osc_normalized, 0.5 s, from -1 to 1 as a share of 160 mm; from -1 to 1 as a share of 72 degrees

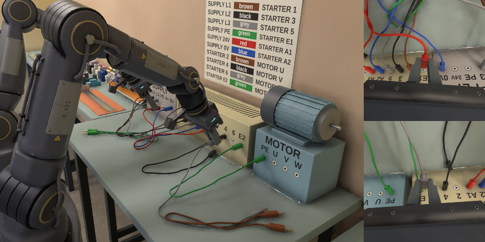R 564 -177 108, 50 0 -87, 0 100 0, 12. L 557 164 109, 49 -13 -86, 26 97 0, 12. Base. Camera 6 -831 526, 52 76 -39, 83 -56 0

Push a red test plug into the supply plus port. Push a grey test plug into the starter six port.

[0.233, 0.097, -0.123, 0.000, 0.000, 0.000, 1.00, 0.258, 0.419, -0.105, -0.001, -0.001, 0.188, 1.00, 0.000, 0.000, 0.000]
